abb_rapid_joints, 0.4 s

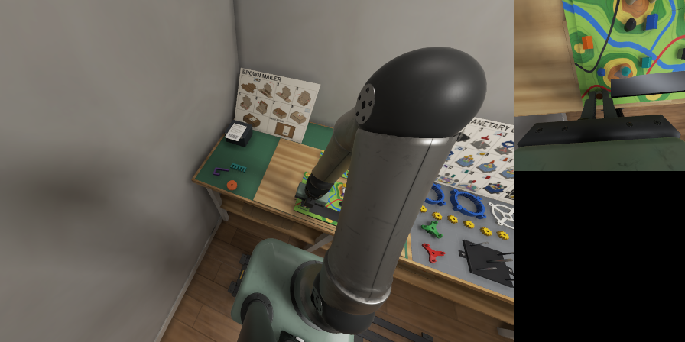R joints -28 24 -12 144 22 13 -4, 328 87 43, 0 0 -100, -1 -100 0, 12. Torso joints 526. Base. Camera -2 176 724, 51 20 -84, 37 -93 0
MoveAbsJ [-28.3,23.9,-12.5,144.1,22.5,13.5,-4.3], vmax, fine, tool0;
g_MoveTo 11.6;
Set_torso [526.1];
Set_base [0.0,0.0,0.0];

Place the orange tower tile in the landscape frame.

MoveAbsJ [-28.5,23.8,-12.7,144.1,22.3,13.7,-4.1], vmax, fine, tool0;
g_MoveTo 26.6;
Set_base [0.0,0.1,0.0];
